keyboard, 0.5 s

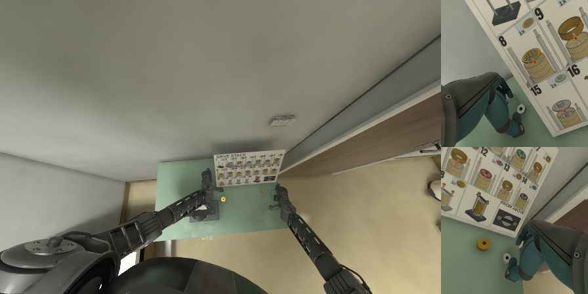R 366 1024 71, 1 100 5, 27 -5 96, 19, tips 17 23 107, 17 71 108, 7 43 74, -10 40 66. L -77 1032 172, -1 100 5, 19 5 -98, 23, tips 16 -20 107, 17 -72 107, 6 -43 74, -10 -40 65. Base. Head 14 69. Camera 1846, 0 93 36, 100 0 0

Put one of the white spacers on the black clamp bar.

L> f3 x4 thumb 1 -3 -1 index 1 0 0 middle 0 0 1 ring 0 0 1
